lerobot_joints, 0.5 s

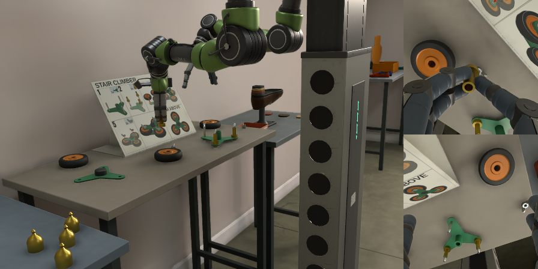R joints 6 4 103 39 -95 109, 503 -199 205, 0 0 -100, -32 -95 0, 126, tips 0 -75 146, 12 74 147, -12 74 147. L joints -9 -9 103 27 -65 132, 442 117 127, 0 2 -100, 62 -79 -2, 2, tips 0 12 145, 12 -7 147, -12 -8 147. Torso joints 820. Base. Camera -470 1143 398, 57 -79 -24, -81 -58 -4
{"right_j1.pos": 6.5, "right_j2.pos": 3.6, "right_j3.pos": 102.5, "right_j4.pos": 39.1, "right_j5.pos": -94.6, "right_j6.pos": 109.4, "right_grip.pos": 100, "right_thumb_x.pos": 0.0, "right_thumb_y.pos": -74.8, "right_thumb_z.pos": 145.6, "right_index_x.pos": 11.5, "right_index_y.pos": 73.6, "right_index_z.pos": 146.7, "right_middle_x.pos": -11.5, "right_middle_y.pos": 73.6, "right_middle_z.pos": 146.7, "left_j1.pos": -9.4, "left_j2.pos": -9.3, "left_j3.pos": 103.3, "left_j4.pos": 27.4, "left_j5.pos": -65.4, "left_j6.pos": 132.0, "left_grip.pos": 2, "left_thumb_x.pos": 0.0, "left_thumb_y.pos": 12.0, "left_thumb_z.pos": 145.4, "left_index_x.pos": 11.5, "left_index_y.pos": -7.4, "left_index_z.pos": 146.7, "left_middle_x.pos": -11.5, "left_middle_y.pos": -7.9, "left_middle_z.pos": 147.0, "t1.pos": 820.0, "forward.pos": 0.0, "left.pos": 0.0, "turn_left.pos": 0.0}

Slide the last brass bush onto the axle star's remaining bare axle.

{"right_j1.pos": 6.5, "right_j2.pos": 3.6, "right_j3.pos": 102.5, "right_j4.pos": 39.1, "right_j5.pos": -94.6, "right_j6.pos": 109.4, "right_grip.pos": 100, "right_thumb_x.pos": 0.0, "right_thumb_y.pos": -74.8, "right_thumb_z.pos": 145.6, "right_index_x.pos": 11.5, "right_index_y.pos": 73.6, "right_index_z.pos": 146.8, "right_middle_x.pos": -11.5, "right_middle_y.pos": 73.6, "right_middle_z.pos": 146.8, "left_j1.pos": -32.3, "left_j2.pos": -4.4, "left_j3.pos": 99.7, "left_j4.pos": 17.0, "left_j5.pos": -59.7, "left_j6.pos": 151.6, "left_grip.pos": 0, "left_thumb_x.pos": 0.0, "left_thumb_y.pos": 7.5, "left_thumb_z.pos": 143.7, "left_index_x.pos": 11.5, "left_index_y.pos": -4.2, "left_index_z.pos": 145.8, "left_middle_x.pos": -11.5, "left_middle_y.pos": -4.6, "left_middle_z.pos": 145.8, "t1.pos": 820.0, "forward.pos": 0.0, "left.pos": 0.0, "turn_left.pos": 0.0}
